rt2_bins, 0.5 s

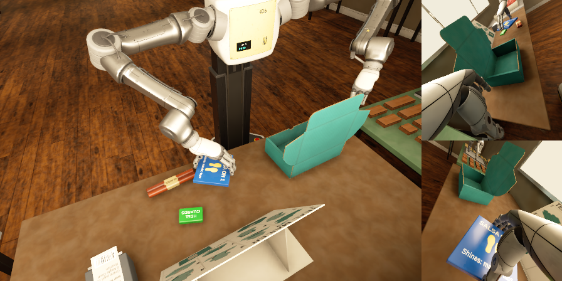R 533 -364 904, 3 2 -100, 54 84 4, 104, tips 8 -19 128, 24 118 131, 6 117 134, -12 118 129. L 494 286 937, 0 0 -100, -57 82 0, 59, tips 10 0 134, 16 -103 135, 7 -47 80, -11 -44 72. Base. Camera 1080 -537 1595, -68 21 -70, 37 93 -8

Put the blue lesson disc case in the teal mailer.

0 121 219 137 127 127 172 0 128 128 128 128 128 128 128 128 128 128 128 128 128 128 128 128 128 128 111 128 128 128 128 128 128 128 128 128 128 128 128 128 128 128
